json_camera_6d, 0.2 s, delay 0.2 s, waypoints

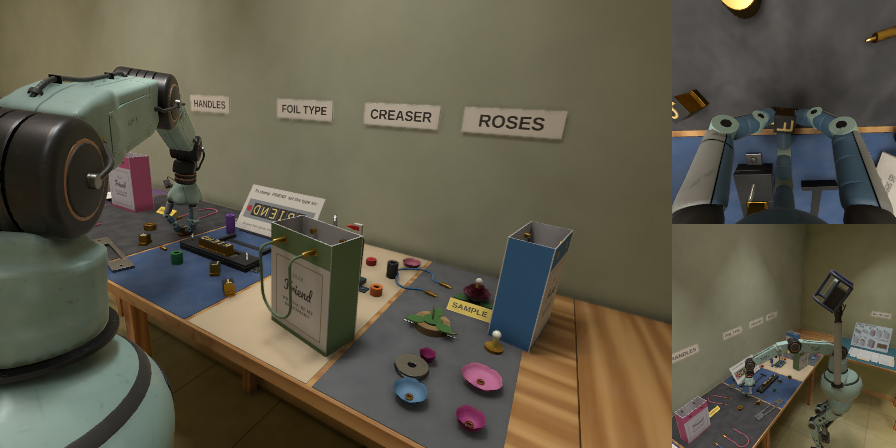R -467 11 1097, -18 91 39, 88 -2 47, 20, tips 0 -19 146, 16 12 146, -13 7 144. Base. Camera 396, 5 -95 -31
{"arm": {"position": [-0.467, 0.011, 1.097], "rotation": [-0.434, -0.425, 0.795, 0.883, -0.024, 0.469], "gripper": 0.020, "thumb": [0.000, -0.019, 0.146], "index": [0.016, 0.012, 0.146], "middle": [-0.013, 0.007, 0.144]}, "base": [0.000, 0.000, 0.000]}

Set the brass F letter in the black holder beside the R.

{"arm": {"position": [-0.467, 0.010, 1.096], "rotation": [-0.434, -0.425, 0.795, 0.883, -0.024, 0.469], "gripper": 0.005, "thumb": [0.000, -0.010, 0.142], "index": [0.006, 0.002, 0.140], "middle": [-0.008, 0.005, 0.142]}, "base": [0.000, 0.001, 0.000]}
